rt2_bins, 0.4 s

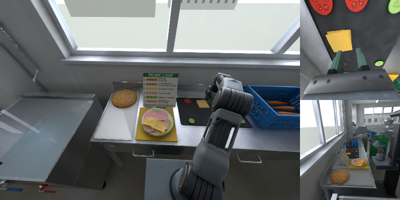R 576 -257 95, 2 1 -100, -100 -9 -2, 34. Base. Camera 21 169 648, 70 3 -72, 4 -100 0

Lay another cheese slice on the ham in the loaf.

0 132 119 128 127 128 129 163 128 128 128
